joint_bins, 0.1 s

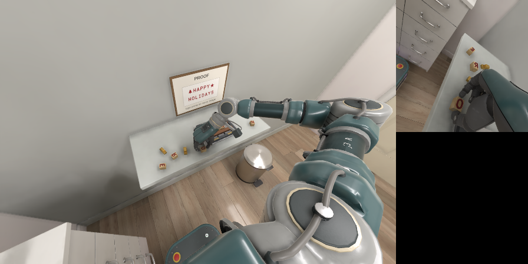R joints 75 80 -91 116 111 -53 -58, 400 -226 873, 0 -1 -100, 16 99 -1, 17, tips 15 24 124, 15 69 125, 7 44 74, -10 40 66, -21 39 60. Torso joints 667. Camera 119 -43 1385, 56 -31 -77, -49 -87 0

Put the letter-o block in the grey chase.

128 128 128 128 128 128 128 31 128 128 128 128 128 128 128 128 128 128 128 128 128 128 128 128
